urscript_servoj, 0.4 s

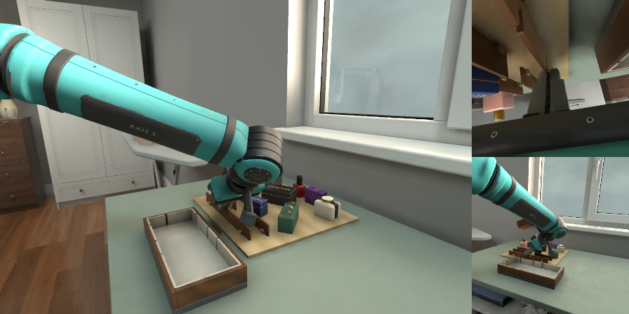R joints 2 21 93 45 84 -117, 801 127 42, -16 71 -69, -98 -22 0, 3. Camera 685 -452 297, 24 94 -23, 97 -26 -3
servoj([0.0392, 0.3626, 1.6220, 0.7801, 1.4617, -2.0499])
rq_move(249)

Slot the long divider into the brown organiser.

servoj([0.0441, 0.3297, 1.6149, 0.7947, 1.4546, -1.9836])
rq_move(255)
